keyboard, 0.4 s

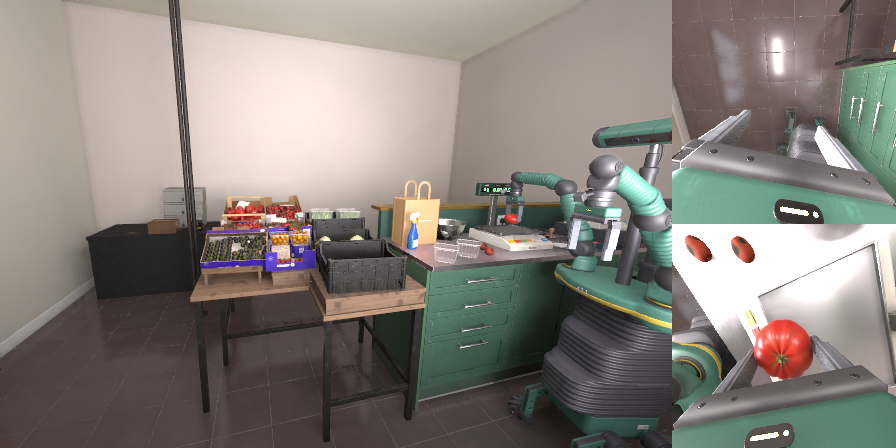R 1137 296 1757, 1 100 -4, -8 4 100, 87. L 805 241 855, 0 100 0, -2 0 100, 110. Base. Camera 520, 0 20 98, 100 -2 0

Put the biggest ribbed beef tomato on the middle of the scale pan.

R> d28 f26 w80 k1 l1 x4 L> w1
